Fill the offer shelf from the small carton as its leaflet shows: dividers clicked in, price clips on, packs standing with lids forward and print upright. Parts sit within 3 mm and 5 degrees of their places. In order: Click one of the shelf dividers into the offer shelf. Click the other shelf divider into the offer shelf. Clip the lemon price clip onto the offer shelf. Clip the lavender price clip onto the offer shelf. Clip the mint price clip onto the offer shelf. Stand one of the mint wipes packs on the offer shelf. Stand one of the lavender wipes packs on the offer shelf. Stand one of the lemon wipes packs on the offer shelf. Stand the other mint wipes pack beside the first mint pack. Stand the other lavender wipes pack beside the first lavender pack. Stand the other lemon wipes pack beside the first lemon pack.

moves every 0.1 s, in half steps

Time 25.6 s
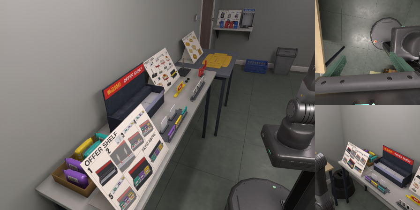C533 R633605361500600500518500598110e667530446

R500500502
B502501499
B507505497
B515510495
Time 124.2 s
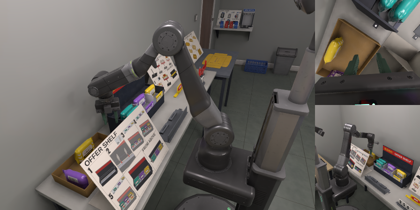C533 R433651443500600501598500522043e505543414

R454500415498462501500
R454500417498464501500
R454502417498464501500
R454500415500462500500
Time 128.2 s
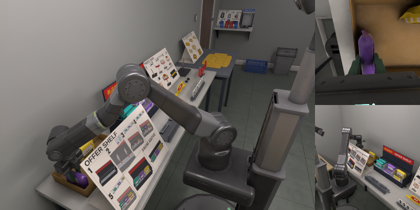C533 R400682385499600500537500593029e476569387

R503498501500500500496
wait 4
R503474501
R503448501
R503424501
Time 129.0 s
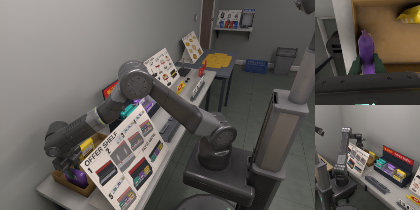C533 R400677385500600500537500593028e478566388

R504410500
R505398502500506500500
R507392506500514500500
R510390520500524500500
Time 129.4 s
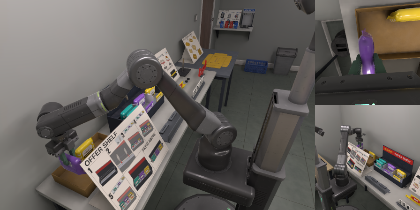C533 R401653386499600500544500590028e486558390

R522398536499530498500
R534420560498534501500
R546444578500534500500
R553470590500534500500
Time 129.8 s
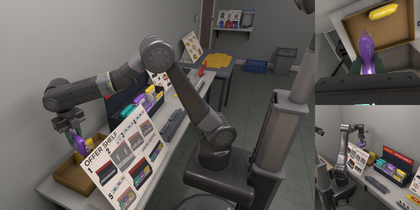C533 R409638400499600500565501576028e495549397

R555488596500532500500
R556498598499532498500
R556498598500534500500
R556498598500534500500
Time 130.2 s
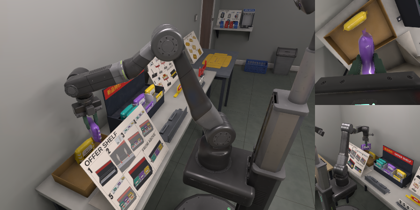C533 R420638421499600499582501557028e504543406

R556498598502532499500
R556500598502532499500
R555498596500534500500
R555498596500534500500
